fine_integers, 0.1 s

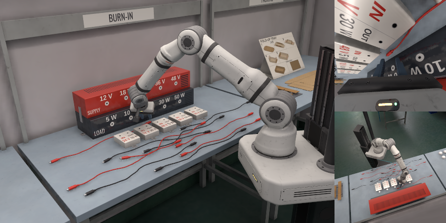R 526 -472 55, -16 -62 -77, 96 -26 1, 30. Base. Camera 548 1020 708, -8 -92 -39, -99 10 -4
52577,-47246,5455,20819,15832,-7456,3012,0,0,0

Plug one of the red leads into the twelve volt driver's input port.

51929,-48997,3714,20819,15831,-7452,3012,24,0,-1
